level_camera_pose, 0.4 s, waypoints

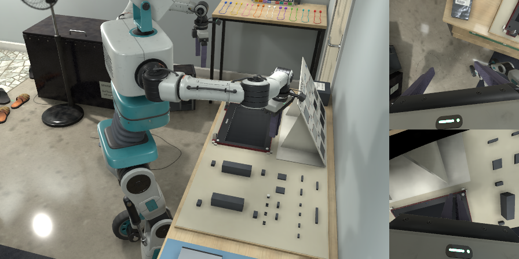R 334 917 1278, 0 100 0, -63 0 -78, 10. L 43 854 1832, 0 100 0, 19 0 -98, 128. Base. Camera 1003, 1 58 82, 100 -1 0
R584729570500600500437500422010 L511713708500600500519500402128 B500500500

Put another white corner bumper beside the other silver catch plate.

R584729570500600500437500422008 L510713708500600500519500402128 B500500595
